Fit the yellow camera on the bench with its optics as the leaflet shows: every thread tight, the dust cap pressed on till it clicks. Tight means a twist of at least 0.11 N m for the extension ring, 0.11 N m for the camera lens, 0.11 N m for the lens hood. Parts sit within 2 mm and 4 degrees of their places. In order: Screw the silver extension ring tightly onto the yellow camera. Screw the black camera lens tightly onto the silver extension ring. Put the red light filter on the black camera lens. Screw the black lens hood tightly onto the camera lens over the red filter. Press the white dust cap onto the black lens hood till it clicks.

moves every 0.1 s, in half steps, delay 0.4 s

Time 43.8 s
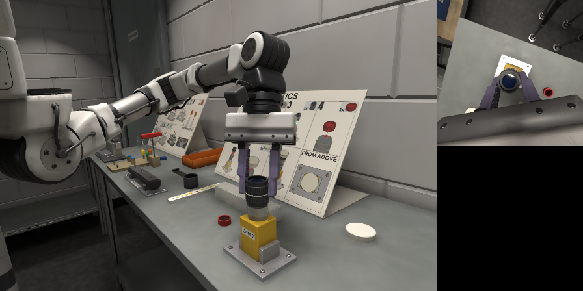C513 R512545351488595471407500537037e464501438

hold
hold
R500500500501500499500
R500500500512500495500
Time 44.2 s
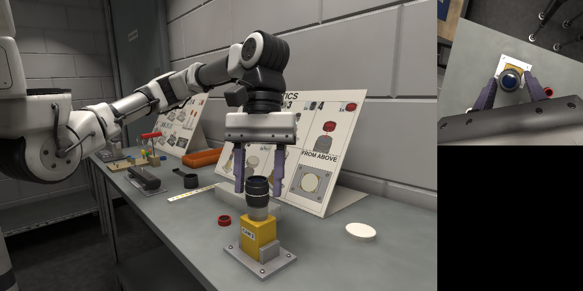C513 R512545351488595471407500537052e464501438

R499502499520500490500
R500502497525500489500
R500502500526500490500e514460474
R500502500526500490500e523478474
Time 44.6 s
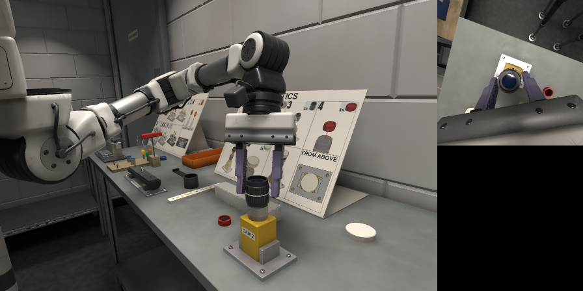C513 R512545352489595472407500537046e464500438

R500500500525500489500e527494479
R500500500516500494500
hold
hold
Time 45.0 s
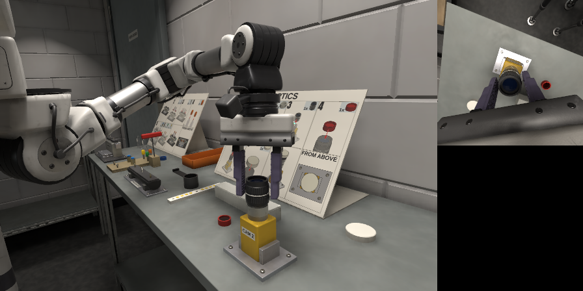C513 R512546351496599491407500537046e466492434

hold
R500500500500500500484
hold
hold
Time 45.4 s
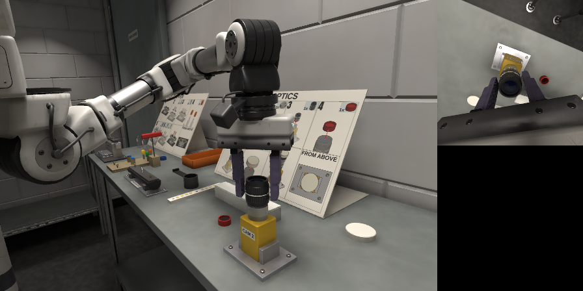C513 R512546351500600500407500537046e470491431

hold
hold
hold
R500500500500526500500
R500500500500574500490
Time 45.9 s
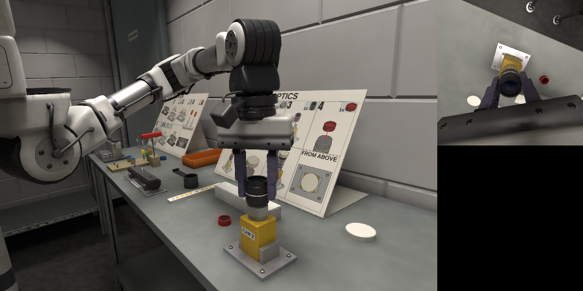C513 R512546351500600500407500537037e470491431

R500500500500610500500e520550504
R500500500500620500500
R500500500500622500500
R501500499500622500500e507514499
R501500499503622500500e503502500
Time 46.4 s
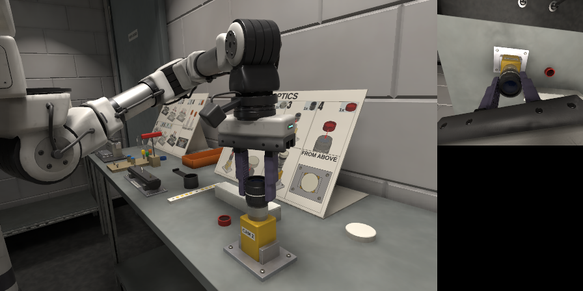C513 R512546351500600500434500575037e472496431

R501500499501622499500e499492499
R501500499503622500500e503498497
R501500499503622500500e500494500
R501500499501622499500e501500499
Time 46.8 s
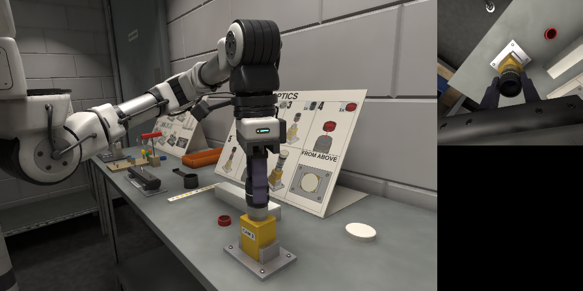C513 R512546351500600499506501600037e474502432

R501500499501622499500e499492499
R501500499501622499500e501500499
R501500499501622499500e499492499
R501498499501622499500e501500499
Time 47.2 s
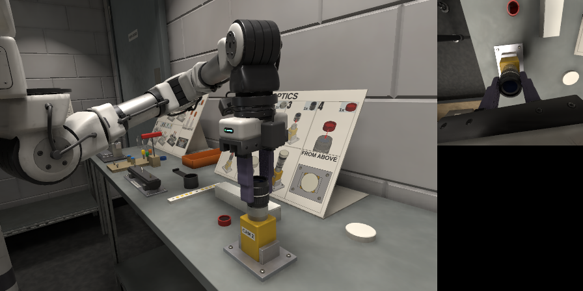C513 R512546351500600499587501549037e474502432

R500498497501622499500e499492499
R500498497501622499500e501498499
R499498499501622499500e499492499
R499498499501624499500e500500500
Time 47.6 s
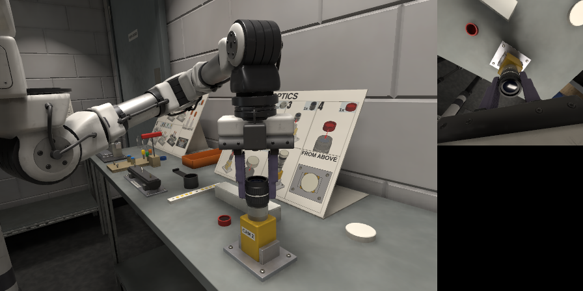C513 R512546352499600499596501473037e474502432

R499498499501624499500e497494500
R499498499501622499500e500500500
R499498499501622499500e499492499
R500498500501596499514
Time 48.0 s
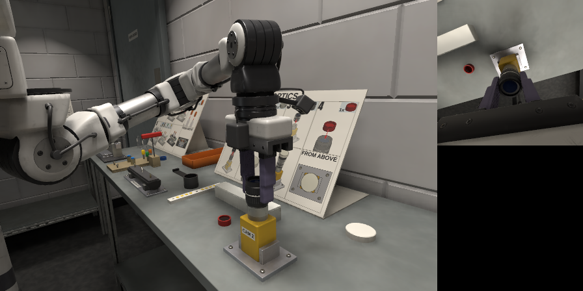C513 R512546351499600500539500408037e474502431

R500498500500548500509
hold
hold
hold
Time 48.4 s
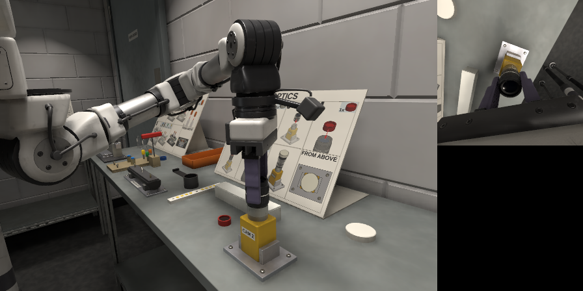C513 R512546351500600500448500415037e474502431

hold
R500500500500472500500
R500500500500426500500e486464499
R500500500499392499500
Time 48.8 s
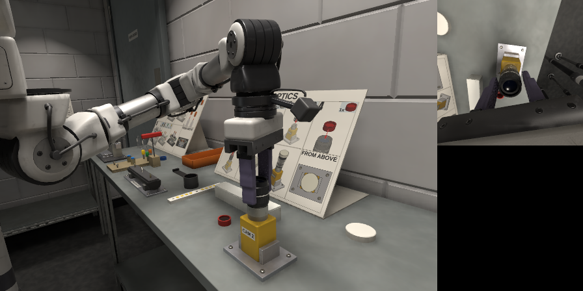C513 R512545351500600500443500418046e474502431

R500500500499380499500
R499500499500378500500e487470498
R500500500500378500500e495482497
R500500500499378499500e500502500
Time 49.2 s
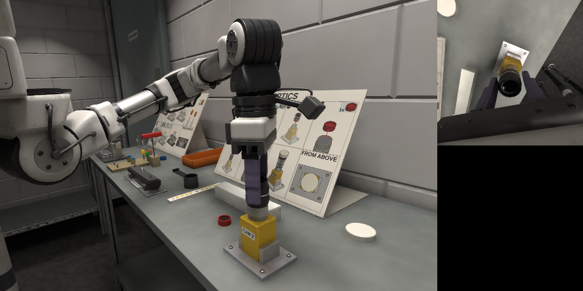C513 R512545351500600500486500401046e472496431

R500500500499378499500e496496501
R500500500497378500500e499500501
R500500500499378501500e497494500
R500500500500378500500e501504501
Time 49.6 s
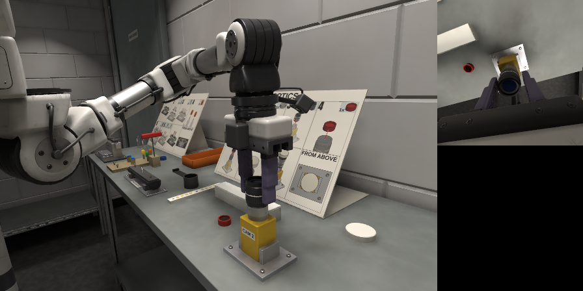C513 R512545351500600500560500420046e470492431

R500500500500378500500e501504501
R500500500499378499500e501504501
R500500500499376499500e501506501
R500500500499378499500e497498500
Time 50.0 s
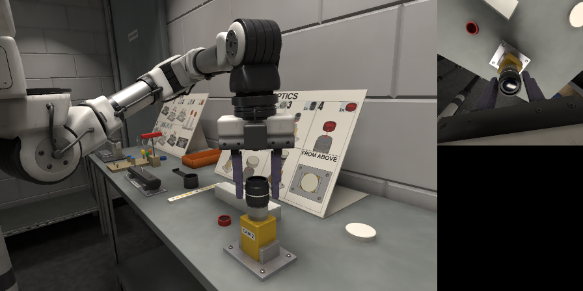C513 R512546351500600500600500508046e470491431

R500500500500378500500e500498500
R500500500500378500500e497492500
R500500500499378499500e501504501
R500500500499378499500e499500501
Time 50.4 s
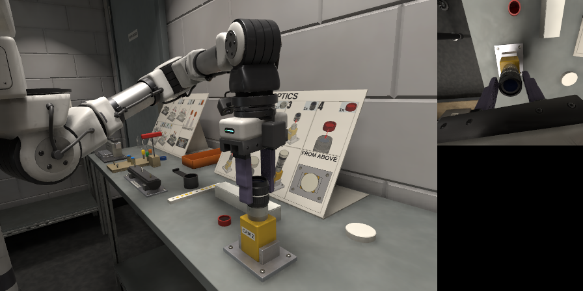C513 R512546351500600500564500576046e470492431

R500500500500378500500e501504501
R500500500500404500484
R500500500500452500500
hold
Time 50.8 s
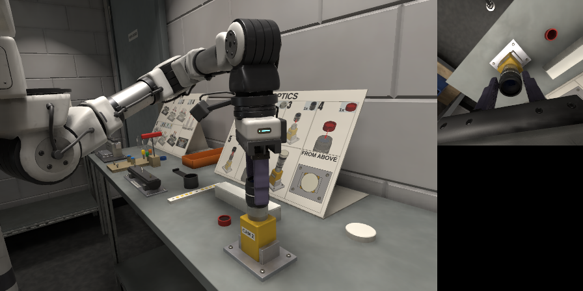C513 R512546351500600500481500598046e470492431

hold
hold
hold
R500500500500526500490
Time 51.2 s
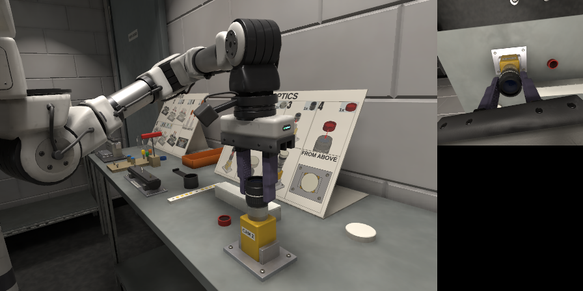C513 R512546351500600500432500573037e469490430

R500500500500574500500e515538505
R500500500500610500500
R500500500500620500500
R500500500501622501500
R500500500501622501500e507514499
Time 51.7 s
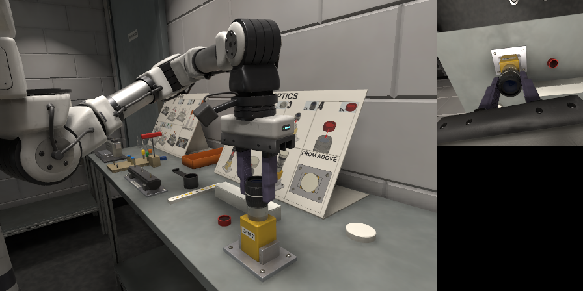C513 R512546351500600500438500578037e470491431

R500500500501622501500e503504500
R500500500503622500500e500496500
R500500500503622500500e503498497
R500500500503622500500e500492497
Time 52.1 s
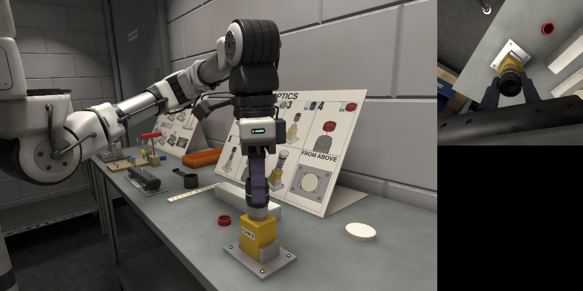C513 R512546351500600500528500596037e474502432

R500500500503622500500e503498497
R500500500503622500500e500492497
R500500500501622499500e500496497
R500500500501622499500e499494499
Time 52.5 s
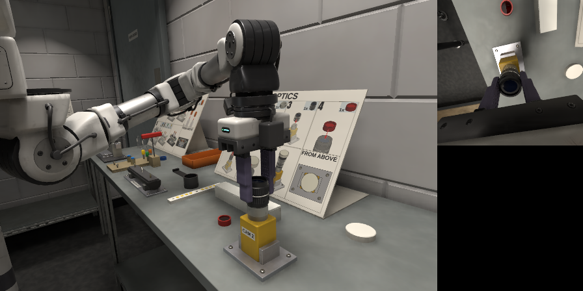C513 R512546351500600499592501539037e474502432

R500500500503624497500e503500497
R500500500501624499500e499494499
R500500500501622499500e500500500
R500500500501622499500e499494499
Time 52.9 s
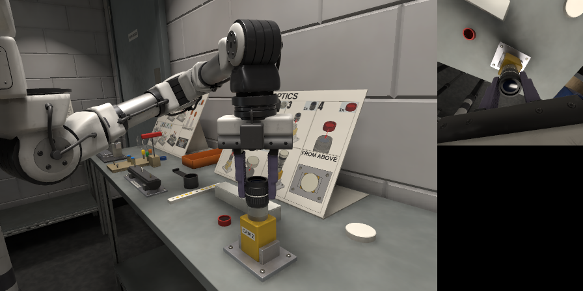C513 R512546351499600499588500452037e474502432

R500500500501622499500e501500499
R500500500501622499500e497492500
R500500500501596499500
R500500500501548499500
